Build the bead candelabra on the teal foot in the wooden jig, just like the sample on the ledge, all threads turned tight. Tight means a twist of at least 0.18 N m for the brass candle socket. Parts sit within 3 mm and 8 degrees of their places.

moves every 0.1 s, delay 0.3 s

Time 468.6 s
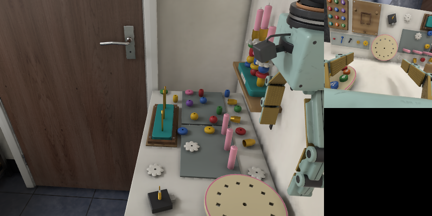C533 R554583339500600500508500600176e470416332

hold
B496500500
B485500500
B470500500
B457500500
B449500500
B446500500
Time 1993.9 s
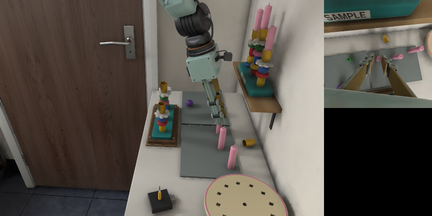C533 R550628436532594489467500406030e453464401

hold
hold
R500483500
R500467500500500500506
R499466500
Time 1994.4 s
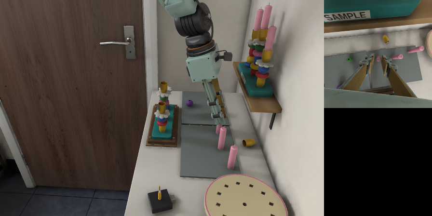C533 R550628436532594489467500406030e453464401

R500481501
R500494500
hold
hold
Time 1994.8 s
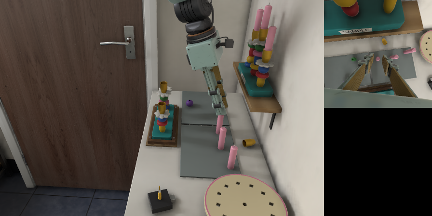C533 R549617436532594489467500406036e449457399

hold
hold
hold
R500515500
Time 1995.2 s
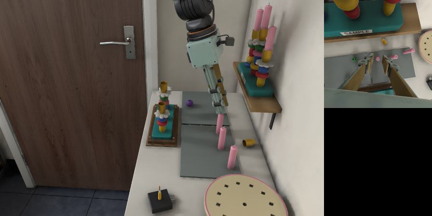C533 R549616436532594489467500406036e449456399

R500529500
R501533500
R499523500
R499510500
hold
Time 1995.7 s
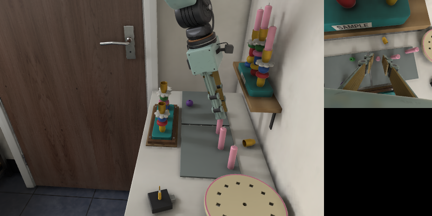C533 R550625436532594488467500406036e452462401

hold
R500500500500500500478
hold
hold
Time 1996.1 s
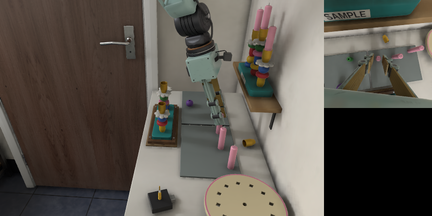C533 R549628436532594489467500406036e453464401

hold
hold
hold
hold
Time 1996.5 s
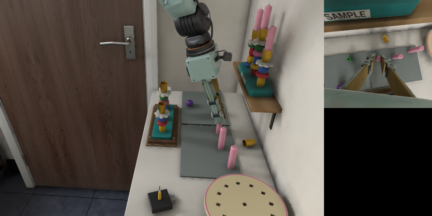C533 R549628436532594489467500406019e453464401

R500500500500500500493
R500500500500500500504
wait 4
R500491500
R500484500
R500490500
R501504500
R501512500
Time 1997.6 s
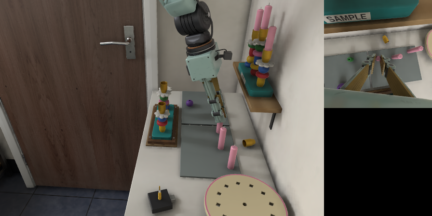C533 R549624436533594489467500406018e452462401

R500510500
R500506501
hold
hold
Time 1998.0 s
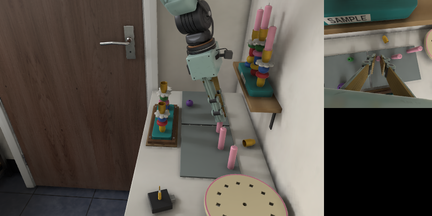C533 R550627436532594488467500406018e453464401

hold
R500500500500500500511
hold
hold
hold
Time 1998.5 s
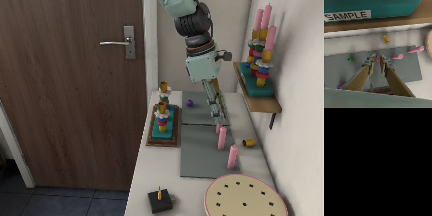C533 R550628436532594489467500406018e453464401

hold
hold
hold
hold
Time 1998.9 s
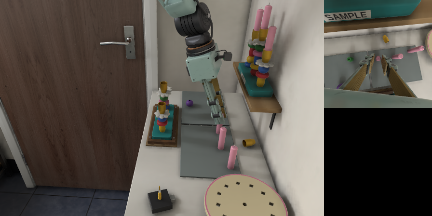C533 R550628436532594489467500406030e453464401

R500483499
R500468499500500500506
R499467500
R500481501
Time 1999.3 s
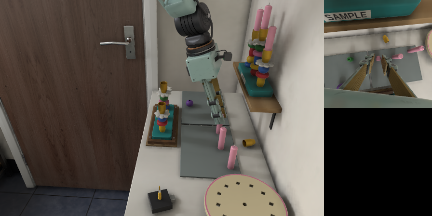C533 R550626436532594488467500406030e452462401

R500493500
hold
hold
hold
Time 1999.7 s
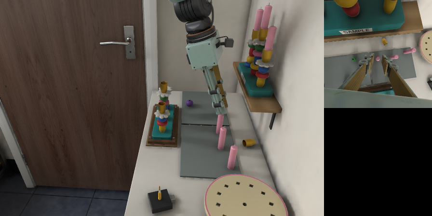C533 R549616436532594489467500406036e449456399

hold
hold
R500515500
R501530500
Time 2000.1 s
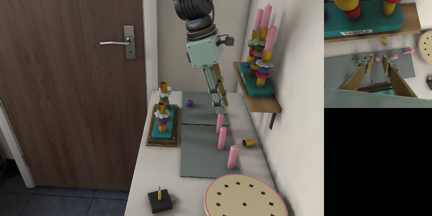C533 R549616436532594489467500406036e449456399

R501533500
R500522499
R500509500
R500505500
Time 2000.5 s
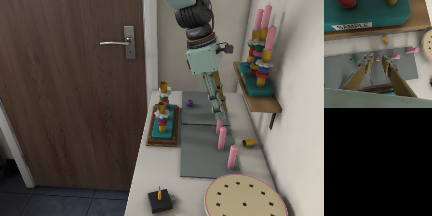C533 R550626436532594488467499406036e452462401

hold
R499499500500500500478
hold
R500500500
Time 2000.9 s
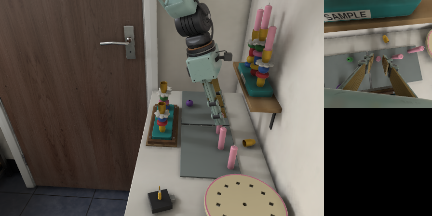C533 R550628436532594488467500406036e453464401

hold
hold
hold
R500500500500500500493
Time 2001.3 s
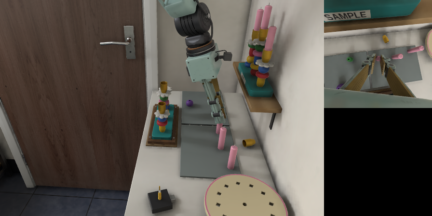C533 R550628436532594488467500406018e453464401

R500500500500500500504
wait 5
R500491500
R500484500
R499490500
R500504500
R501512500
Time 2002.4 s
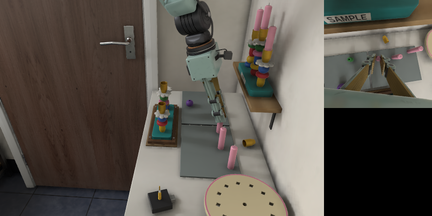C533 R549624436533594488467500406018e452462401

R500510500
R500506500
hold
hold
